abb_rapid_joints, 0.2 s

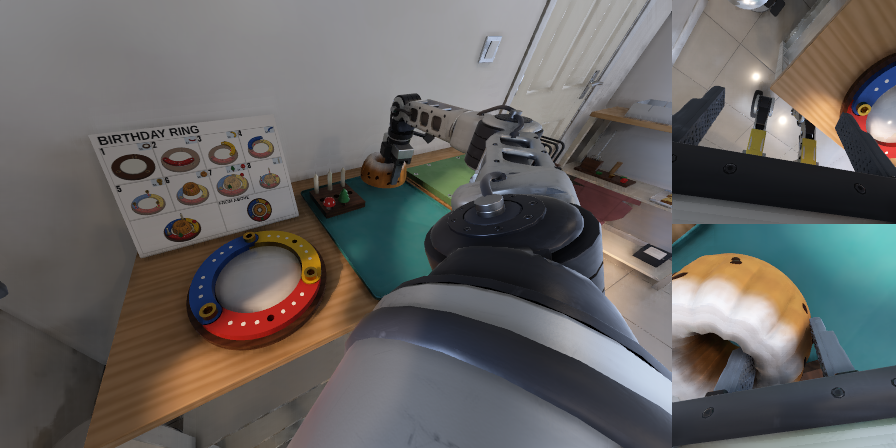R joints 59 87 -59 54 -92 82 -82, 331 -710 87, 9 -8 -99, -75 65 -12, 50. L joints 105 25 -86 86 -77 101 -118, 465 91 235, 0 0 -100, 0 -100 0, 110. Torso joints 354. Base. Head -54 40. Camera 90 -70 437, 45 -62 -64, -81 -58 0
T_ROB_R: MoveAbsJ [58.8,87.2,-59.0,54.4,-92.2,82.2,-81.8], vmax, fine, tool0;
T_ROB_R: g_MoveTo 49.8;
T_ROB_L: MoveAbsJ [105.5,25.3,-86.3,85.9,-76.6,101.1,-117.6], vmax, fine, tool0;
T_ROB_L: g_MoveTo 110.0;
Set_torso [354.4];
Set_base [0.0,0.0,0.0];
Set_head [-54.4,40.0];

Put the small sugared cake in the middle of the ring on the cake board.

T_ROB_R: MoveAbsJ [58.9,92.7,-57.9,69.1,-91.3,84.6,-72.0], vmax, fine, tool0;
T_ROB_R: g_MoveTo 38.9;
T_ROB_L: MoveAbsJ [105.4,25.4,-86.3,86.0,-76.6,101.1,-117.6], vmax, fine, tool0;
